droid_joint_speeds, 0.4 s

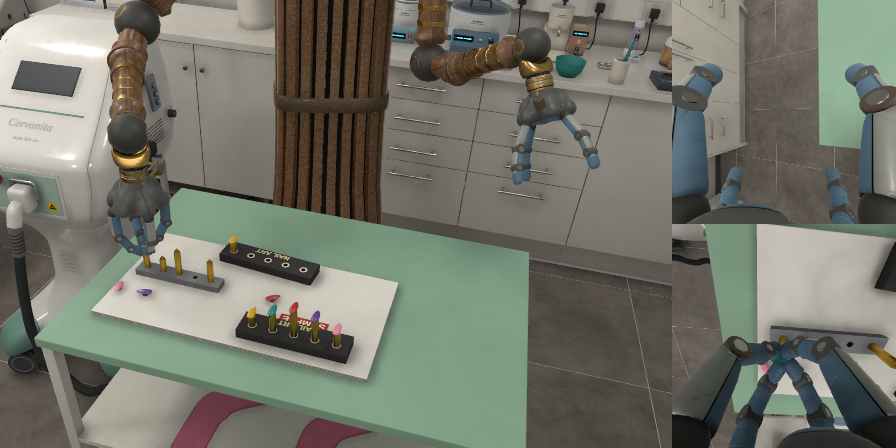R joints 74 44 -92 77 45 -79 -19, 609 -494 879, 0 0 -100, 88 47 0, 12, tips 0 -17 178, 12 -6 175, -2 14 176, -15 6 176. L joints 18 -1 2 120 0 -84 87, 624 439 1079, 54 19 -82, 31 -95 -2, 195, tips 0 110 179, 110 0 179, 0 -110 179, -110 0 179. Torso joints 618. Base. Camera 1797 -212 1721, -83 11 -55, 10 99 4

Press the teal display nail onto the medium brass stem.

[0.00, 0.01, 0.00, 0.02, 0.00, -0.02, 0.01, 1.00, 0.000, 0.000, 0.000, 0.002, 0.003, 0.002, -0.002, 0.000, 0.000, 0.000, 0.000, 0.000, 0.00, 0.00, 0.00, 0.00, 0.00, 0.00, 0.00, 0.00, 0.000, 0.000, 0.000, 0.000, 0.000, 0.000, 0.000, 0.000, 0.000, 0.000, 0.000, 0.000, 0.001, 0.000, 0.000, 0.000]
